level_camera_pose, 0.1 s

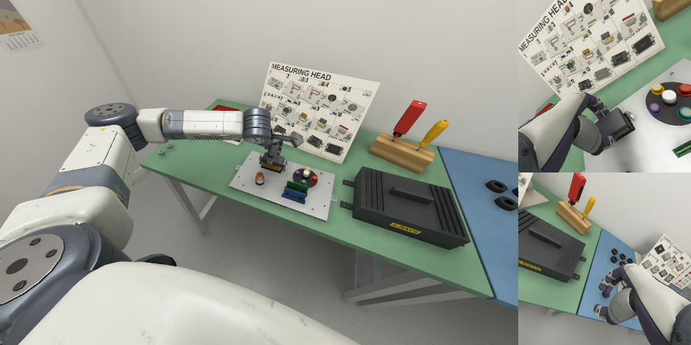R 554 317 62, 0 100 0, 57 0 82, 28, tips 15 26 125, 24 68 125, 7 68 125, -10 40 66, -21 40 59. L 52 441 455, 1 100 1, -41 1 -91, 34, tips 15 -22 124, 24 -71 125, 6 -71 125, -10 -43 56, -22 -42 51. Base. Head 23 49. Camera 505, 0 76 66, 100 0 0
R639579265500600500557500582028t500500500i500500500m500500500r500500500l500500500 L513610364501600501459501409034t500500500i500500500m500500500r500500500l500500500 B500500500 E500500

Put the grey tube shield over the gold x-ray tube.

L513611364500600501459501409020t501484496i499509498m500509498l501501501 E499500
